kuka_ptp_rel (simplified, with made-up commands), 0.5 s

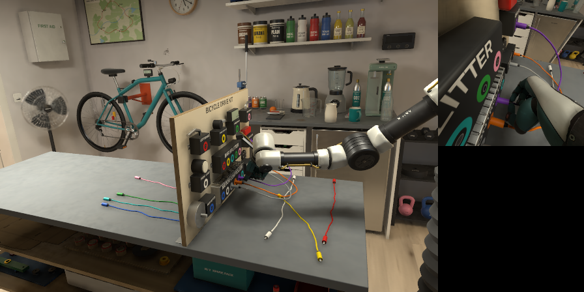R joints 35 29 53 -14 -84 129, 496 -612 67, 44 -21 -87, -67 -72 -16, 0, tips 16 38 105, 18 58 107, 6 43 74, -10 40 66, -21 39 60. Torso joints 412. Base. Camera 859 477 560, -22 -93 -29, -97 25 -5

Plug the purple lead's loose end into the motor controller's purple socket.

PTP_REL {A1 -1.94, A2 0.28, A3 3.04, A4 0.77, A5 -1.42, A6 0.25}
SET_thumb({thumb_x 1.2, thumb_y 11.3, thumb_z -6.8})
SET_index({index_x 2.0, index_y -10.7, index_z -4.9})
SET_middle({middle_x 0.1, middle_y -0.5, middle_z -2.9})
SET_ring({ring_x -0.1, ring_y -0.5, ring_z -2.9})
SET_little({little_x 0.6, little_y -0.4, little_z -3.0})
